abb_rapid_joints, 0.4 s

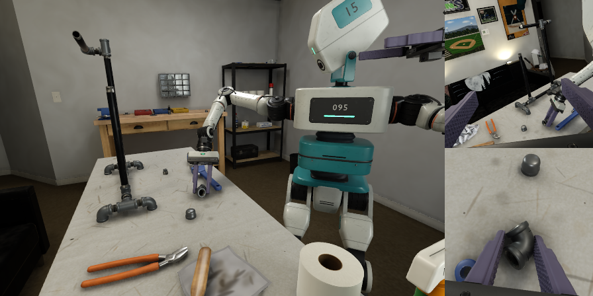R joints 61 115 -92 119 -76 26 -26, 351 -483 22, 55 18 -82, 31 -95 0, 43. L joints 73 40 1 137 -74 73 23, 267 64 521, 28 -96 -7, -96 -28 -9, 128. Torso joints 250. Camera 1054 -62 424, -88 -40 -26, -41 91 -2
T_ROB_R: MoveAbsJ [61.1,114.9,-92.1,119.0,-76.0,26.0,-26.4], vmax, fine, tool0;
T_ROB_R: g_MoveTo 42.9;
T_ROB_L: MoveAbsJ [72.9,40.0,0.8,137.0,-73.9,73.1,23.3], vmax, fine, tool0;
T_ROB_L: g_MoveTo 128.0;
Set_torso [249.8];

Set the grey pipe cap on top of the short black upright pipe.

T_ROB_R: MoveAbsJ [60.8,114.4,-92.4,118.8,-76.3,25.4,-26.3], vmax, fine, tool0;
T_ROB_R: g_MoveTo 59.9;
